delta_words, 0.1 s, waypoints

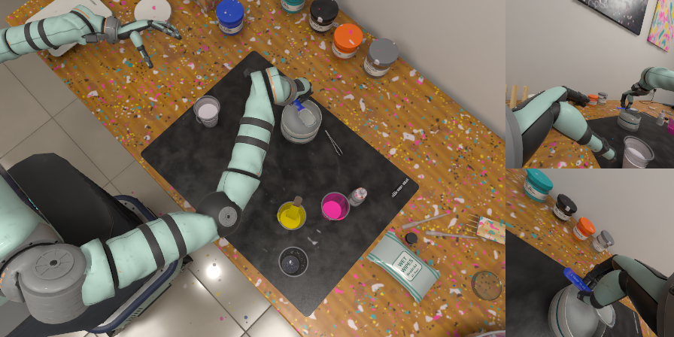R 105 947 484, 1 100 0, 85 0 52, 11, tips 13 28 104, 18 51 105, 3 51 105. L -227 872 583, 69 45 -56, -71 28 -65, 81, tips 13 10 103, 18 -89 104, 3 -89 105. Camera 1808, -1 95 30, 100 1 0

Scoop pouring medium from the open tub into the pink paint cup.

R right 10 up 5 near 38 tipaway 1 tipleft 1 close 11t501516494i499490496m500494497 L near 1 tipaway 0
